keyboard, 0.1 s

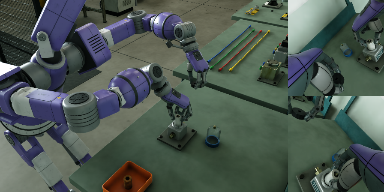R 115 681 815, 0 100 0, 99 0 -15, 19, tips 15 28 125, 24 62 126, 6 63 125, -10 43 56. L 198 628 970, 0 100 1, -53 -1 85, 24, tips 15 -26 124, 24 -65 126, 6 -65 125, -10 -43 55. Base. Camera 780, -2 58 82, 100 3 0

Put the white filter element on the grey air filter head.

R> f1 x15 L> x15
